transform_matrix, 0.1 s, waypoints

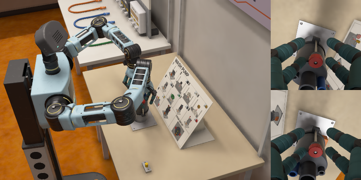R 466 -19 177, 0 0 -100, -89 -45 0, 33, tips 19 -25 131, 19 24 131, -19 24 131, -19 -25 131. L 432 119 177, -1 0 -100, 89 45 -1, 33, tips 19 24 131, 19 -24 131, -19 -25 131, -19 25 131. Base. Camera 275 -1283 1277, 9 78 -62, 99 -15 -4
right matrix: 0.451 -0.893 -0.003 0.466 -0.893 -0.451 -0.001 -0.019 -0.001 0.003 -1.000 0.177; gripper: 0.033; thumb: 0.019 -0.025 0.131; index: 0.019 0.024 0.131; middle: -0.019 0.024 0.131; ring: -0.019 -0.025 0.131
left matrix: -0.448 0.894 -0.006 0.432 0.894 0.448 0.000 0.119 0.003 -0.006 -1.000 0.177; gripper: 0.033; thumb: 0.019 0.024 0.131; index: 0.019 -0.024 0.131; middle: -0.019 -0.025 0.131; ring: -0.019 0.025 0.131
base: 0.000 0.000 0.000

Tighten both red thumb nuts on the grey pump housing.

right matrix: 0.444 -0.896 -0.001 0.466 -0.896 -0.444 0.002 -0.020 -0.002 0.000 -1.000 0.176; gripper: 0.025; thumb: 0.019 -0.019 0.131; index: 0.019 0.019 0.131; middle: -0.019 0.020 0.131; ring: -0.019 -0.020 0.131
left matrix: -0.441 0.897 -0.006 0.432 0.897 0.441 0.002 0.119 0.005 -0.005 -1.000 0.177; gripper: 0.022; thumb: 0.019 0.017 0.131; index: 0.019 -0.017 0.131; middle: -0.019 -0.017 0.131; ring: -0.019 0.018 0.131
base: 0.000 0.000 -0.001
